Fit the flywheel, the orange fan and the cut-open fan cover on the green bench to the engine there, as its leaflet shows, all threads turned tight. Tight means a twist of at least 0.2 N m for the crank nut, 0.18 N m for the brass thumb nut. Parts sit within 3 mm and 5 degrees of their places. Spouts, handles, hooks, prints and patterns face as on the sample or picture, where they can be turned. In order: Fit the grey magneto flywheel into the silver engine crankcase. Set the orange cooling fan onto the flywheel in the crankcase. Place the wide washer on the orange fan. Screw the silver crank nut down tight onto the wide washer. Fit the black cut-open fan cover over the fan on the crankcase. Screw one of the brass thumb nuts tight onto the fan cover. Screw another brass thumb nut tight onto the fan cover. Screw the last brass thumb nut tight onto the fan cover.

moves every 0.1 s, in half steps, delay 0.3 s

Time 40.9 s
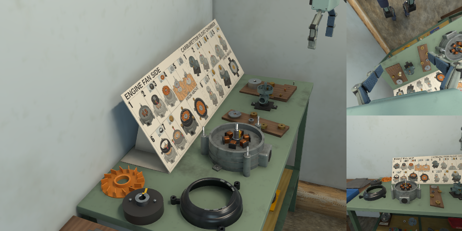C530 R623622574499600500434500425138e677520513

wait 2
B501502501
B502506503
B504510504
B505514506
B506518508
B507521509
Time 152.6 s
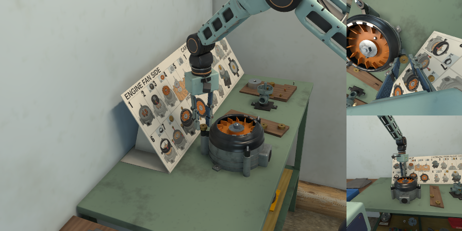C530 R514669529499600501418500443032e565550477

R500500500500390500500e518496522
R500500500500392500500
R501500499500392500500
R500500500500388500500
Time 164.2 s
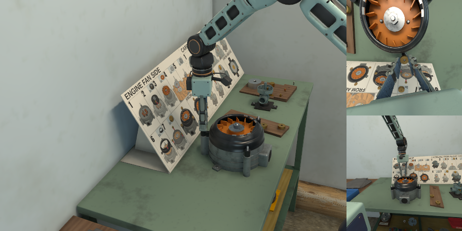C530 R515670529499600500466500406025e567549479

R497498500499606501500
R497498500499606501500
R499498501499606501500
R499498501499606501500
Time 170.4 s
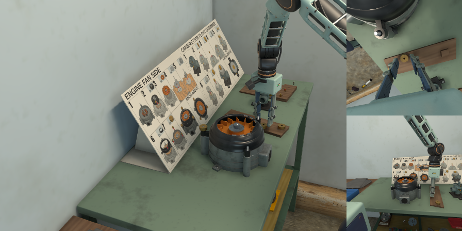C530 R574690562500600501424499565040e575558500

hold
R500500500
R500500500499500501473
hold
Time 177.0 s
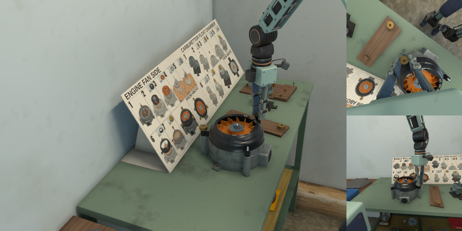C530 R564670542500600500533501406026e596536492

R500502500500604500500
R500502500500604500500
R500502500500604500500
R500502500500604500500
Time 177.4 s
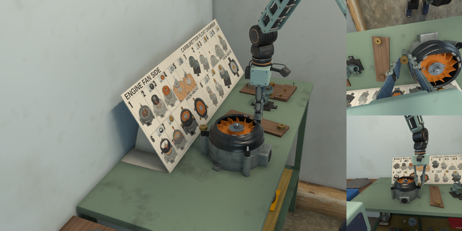C530 R564670542499600500451500413026e589536487

R500502500500604500500
R500502500500602500500
R500502500500602500500
R500502500500602500500
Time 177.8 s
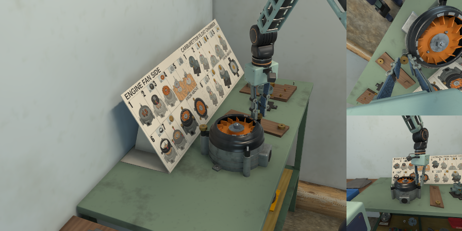C530 R564670542499600500407500464026e585537485

R500502500500602500500
R500502500500604500500e461518479
R500502500500604500500
R500502500500604500500
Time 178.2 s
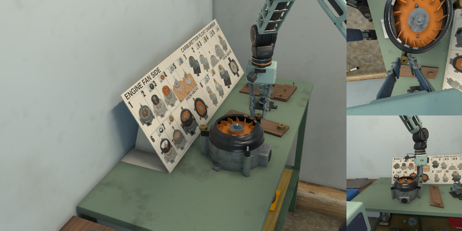C530 R564670542499600501412499548026e577540480

R500502500500602500500
R500502500500602500500
R500502500500602500500
R500502500500604500500
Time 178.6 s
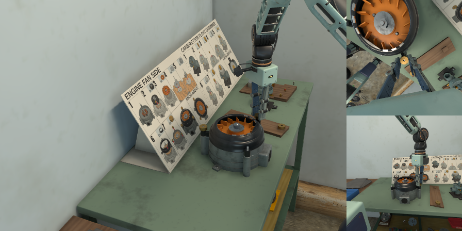C530 R564670542499600501472499596026e569544475

R500502500500604500500
R500502500500602500500
R500502500500602500500
R500502500500604500500e468536484
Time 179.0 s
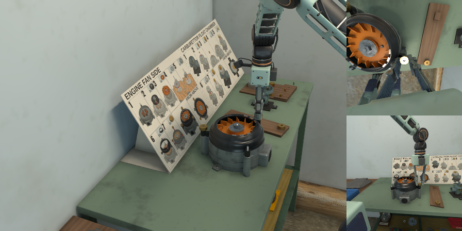C530 R564670543499600501547500588026e563549471

R500502500500602500500
R500502500500596500500
R500502500500560500500
R500502500500522500500
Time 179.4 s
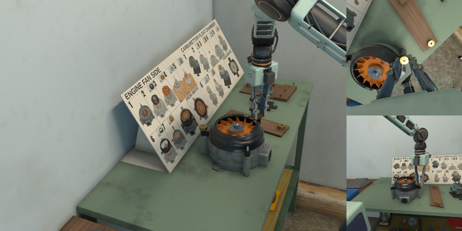C530 R564670543499600501595500531026e556556468

hold
hold
R500496500500500500510
R500492500499492501506
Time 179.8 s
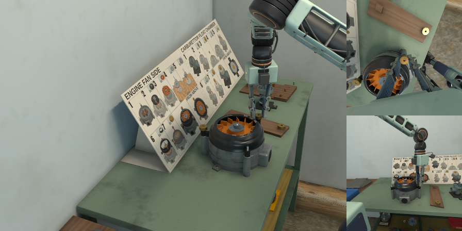C530 R564670543499600501600501504026e554558467

R500492500499454501500
R501498499500416500500
R500500500500396500500e522474512
R500498500500392500500
R500500500500392500500
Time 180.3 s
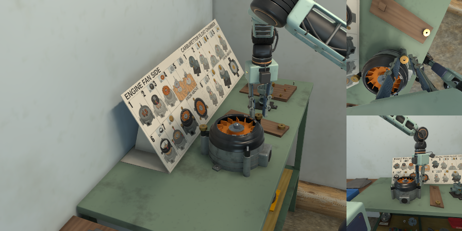C530 R564669542499600501598501518032e556556467

R500500500500392500500
R500500500500392500500
R500500500500394500500
R500500500500392500500
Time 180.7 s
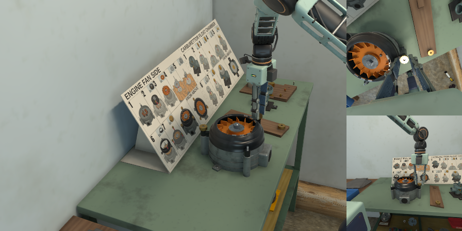C530 R564669542499600500557500582032e561550470

R500500500500394500500
R500498500500394500500
R500500500499394501500
R500500500499392501500e529486519
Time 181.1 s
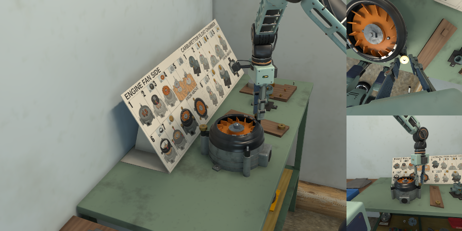C530 R564669542500600501470499595032e570543476

R501500501500392500500
R500500500500394500500
R500500500500394500500
R500500500500392500500
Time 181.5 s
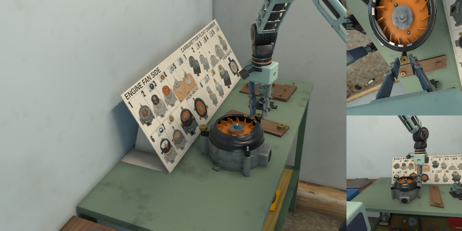C530 R564669543499600500416499554032e576540479

R500500500500392500500
R500500500499396501500
R500500500499394501500
R500500500500394500500
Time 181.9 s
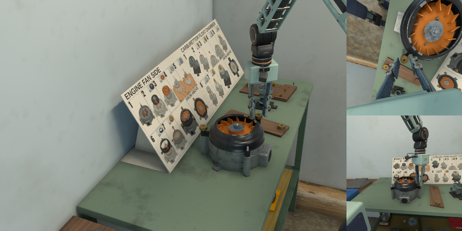C530 R564670542500600501403500476032e582538483

R500500500500392500500
R500500500500392500500
R500500500500394500500
R500500500500394500500
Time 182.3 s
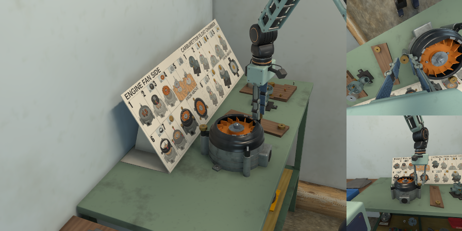C530 R564670542499600500449500414032e589536487

R500500500500394500500
R500500500500394500500e524500513
R500500500500394500500
R499500499500394500500
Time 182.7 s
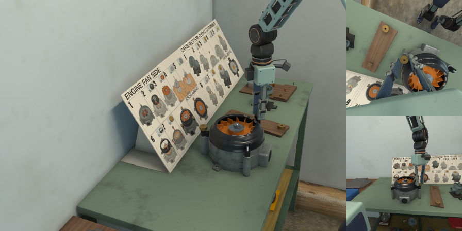C530 R564670542500600500527501404032e596536491

R501500499499394501500
R501502499499392501500
R500504500500392500500
R500504500500394500500
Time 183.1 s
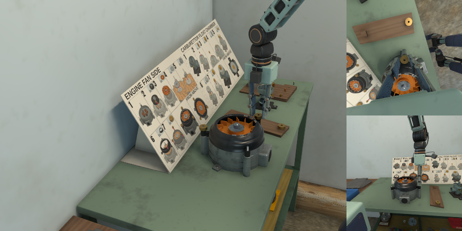C530 R564670542500600501592500461032e603536496

R500502500500402500500
R500502500500438500500
hold
hold
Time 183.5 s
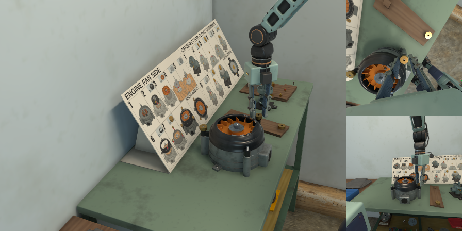C530 R564670542500600500595500531032e608537499

hold
R500500500500500500468
Re508502506
hold
hold
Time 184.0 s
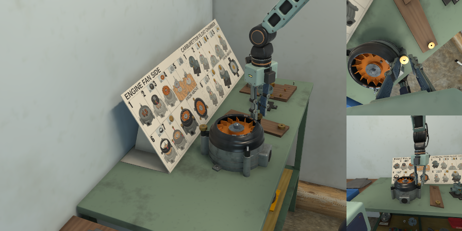C530 R564670542500600500583500555032e610538501

hold
hold
R500500500500508500500
R500500500500546500500e499498499
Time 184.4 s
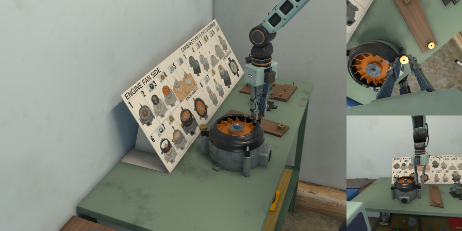C530 R564671542500600500583500556026e611538501

R500500500500584500500
R500500500500604500500
R500500500500606500500
R500500500500606500500
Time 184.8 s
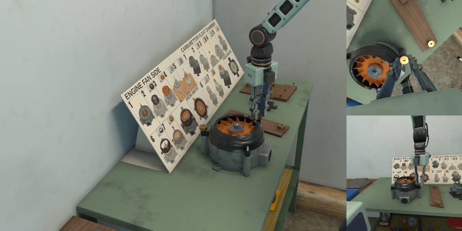C530 R564671542500600500594500535026e610538501

R500500500500606500500
R500500500500608500500
R501500501500608500500
R501500501500608500500
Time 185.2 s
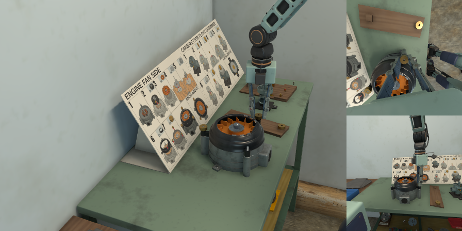C530 R564670542500600500594500467026e605537498

R501500501500608500500
R500500500501606499500
R500500500501604499500
R500500500500608500500
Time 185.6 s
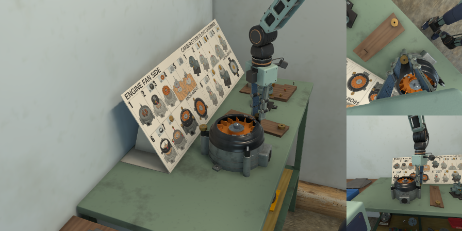C530 R564670542499600500531500405026e598536493

R500500500500608500500
R500500500500606500500
R500500500500606500500
R500500500499608499500
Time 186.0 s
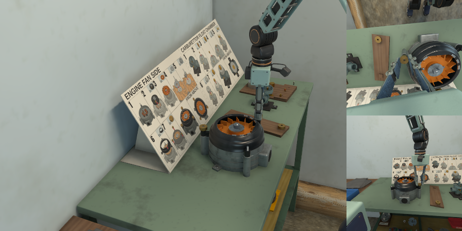C530 R564670542499600500463500407026e593536490

R500500500500606500500e464508476
R500500500500606500500
R500500500500606500500
R500500500500606500500
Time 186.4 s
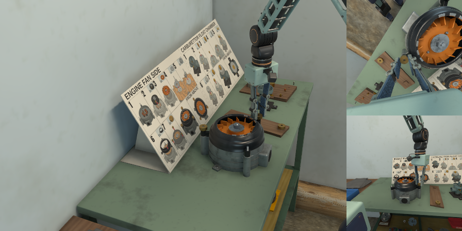C530 R564670543499600500404499472026e585537485

R500500500499606499500
R500500500500606500500
R500500500500606500500
R500500500499608499500
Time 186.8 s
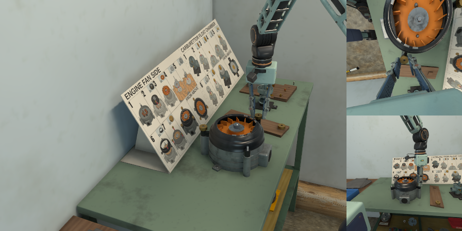C530 R564670543499600501413499549026e578540481

R500500500500606500500
R500500500500608500500
R500500500499608499500
R500500500500606500500
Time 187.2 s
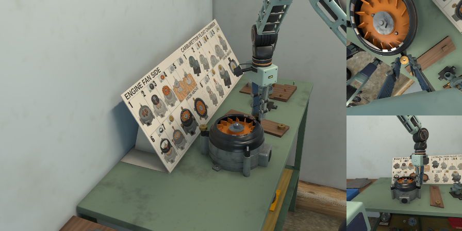C530 R564670543499600501465499594026e573542477

R500500500500608500500
R500500500500608500500
R500500500500606500500e457540478
R499500501500608500500
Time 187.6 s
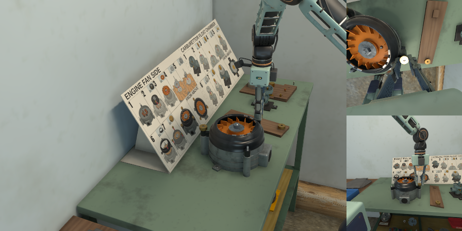C530 R564670542499600501552499585026e564548472

R499500501500598500500
R499500501500562500500
R500498500500522500500
hold
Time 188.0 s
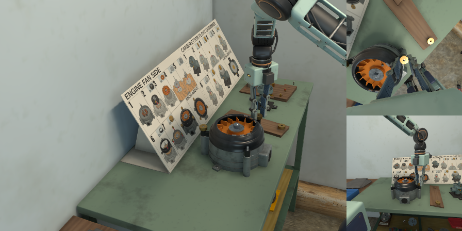C530 R564671542500600501595500532026e557554468

hold
R500494500500498500510
R500492500500492500506
R500492500500456500500
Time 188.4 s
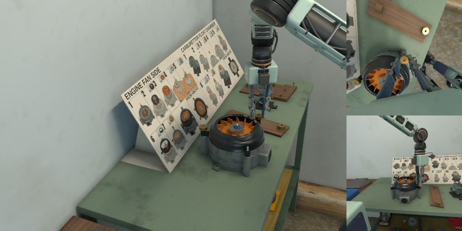C530 R564671542500600501600500504026e555556467

R500498500500414500500e521478513
R501500501499396501500
R503500500500394500500
R500500500500394500500
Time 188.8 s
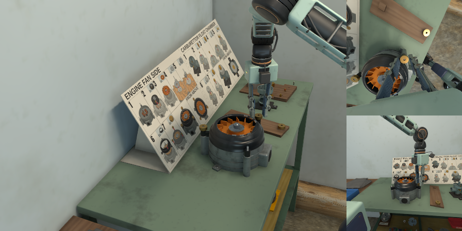C530 R564669542500600501598500518032e557554467

R499500499500392500500
R500500500500392500500
R500500500500392500500
R500500500500394500500
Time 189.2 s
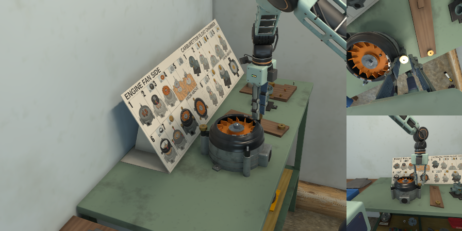C530 R564669543499600501556500583032e563548471

R500500500500392500500e529482516
R500500500500392500500
R500500500500392500500
R500500500500392500500
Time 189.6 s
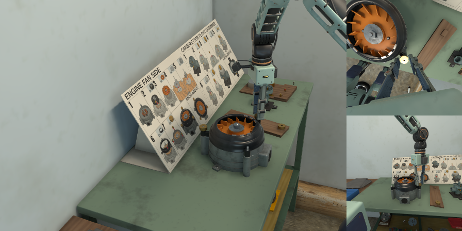C530 R564670543499600501469499595032e572542476

R501498499500394500500
R500500500500394500500
R500500500500394500500
R500500500500392500500
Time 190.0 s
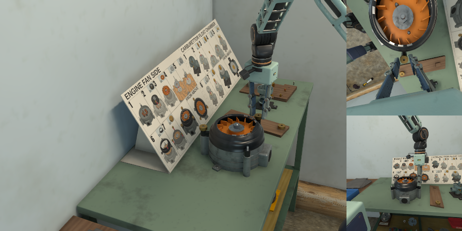C530 R564670542500600501410499543032e579539481

R500500500499394499500
R500500500499394499500
R500500500499392501500
R500500500499394501500
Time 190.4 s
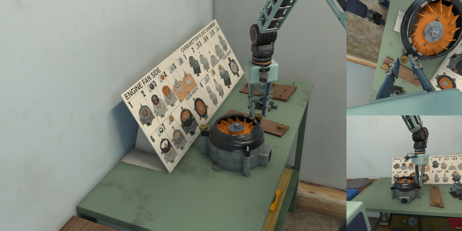C530 R564670542499600501403500474032e584537484

R500500500500394500500
R500500500500394500500e524498513
R500500500500392500500
R500500500500392500500
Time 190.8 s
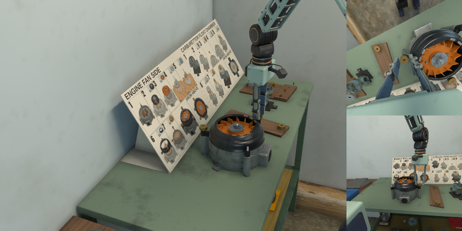C530 R564670542500600500452500413032e591536488

R500500500500392500500
R501500499500392500500
R500500500499394501500
R500500500499392501500
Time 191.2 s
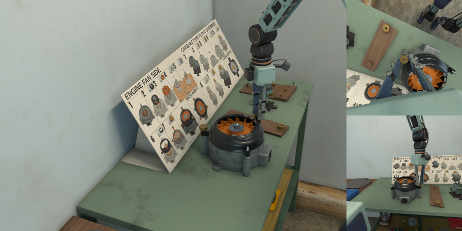C530 R564670542500600501539501408032e598536493

R500500500500394500500
R500502500500392500500
R500504500500392500500
R500504500500394500500
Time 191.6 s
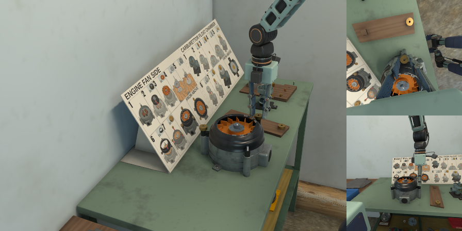C530 R564670542500600500589500455032e603536496

R499502499500400500500
R500502500499438501500
hold
R500500500500498500500
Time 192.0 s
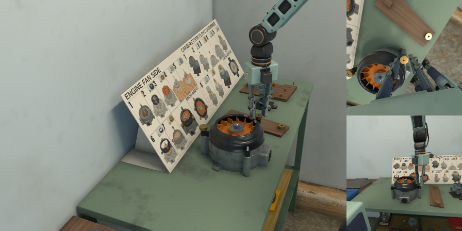C530 R564670542500600500594500534032e609537500

hold
R500500500500500500468
hold
Re510502504
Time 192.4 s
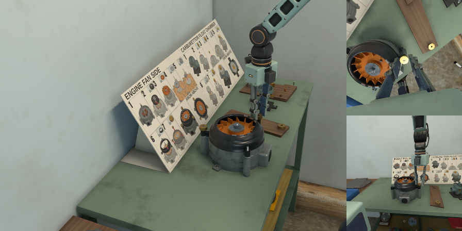C530 R564670542500600500581500559032e612538502

hold
hold
hold
R500500500500508500500
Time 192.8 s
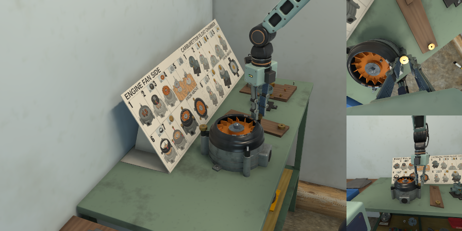C530 R564670542500600500581500559026e613539503

R500500500500546500500e496498496
R500500500500586500500
R500500500500604500500
R500500500500606500500
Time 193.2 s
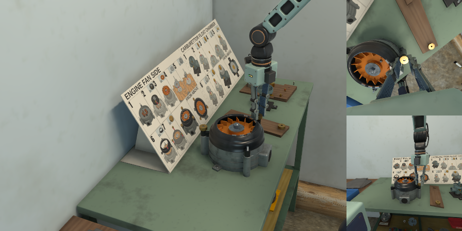C530 R564670542500600500585500553026e613539502

R500500500500608500500
R500500500500606500500
R500500500500608500500
R500500500501606499500
